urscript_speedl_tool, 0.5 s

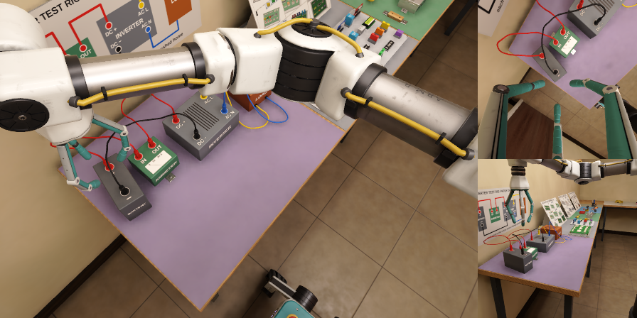R -256 545 270, -1 100 0, 84 1 -54, 61, tips 0 -37 200, 32 18 199, -32 18 199. Base. Camera 819, 3 88 47, 100 -3 0

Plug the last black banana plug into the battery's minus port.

speedl(in_tool([-0.025, 0.151, -0.047, 0.00, 0.00, 0.84]), a=5)
rq_move(167)
set_thumb([0.000, 0.000, 0.000])
set_index([0.000, 0.000, 0.000])
set_middle([0.000, 0.000, 0.000])
set_base([0.000, 0.000, 0.000])
